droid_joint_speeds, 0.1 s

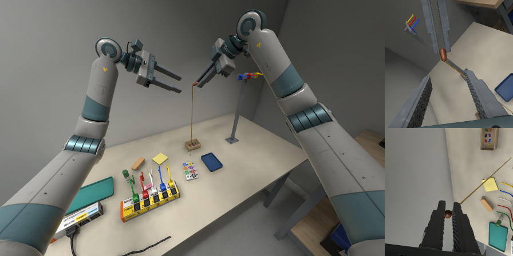R joints 91 19 -42 84 -103 95 -49, 734 -34 500, 43 54 -73, -81 -13 -57, 13. L joints 75 19 -21 89 -100 91 -50, 721 60 499, 35 -81 -48, -84 -4 -54, 60. Torso joints 660. Base. Head 0 33. Camera 146 0 645, 84 0 -55, 0 -100 0

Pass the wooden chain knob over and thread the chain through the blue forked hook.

[0.22, 0.04, -0.14, -0.35, 0.05, 0.24, -0.83, 0.92, -0.25, 0.31, 0.23, 0.38, -0.21, 0.05, 0.27, 0.53, 0.005, 0.000, 0.000, 0.00, 0.00, 0.00]
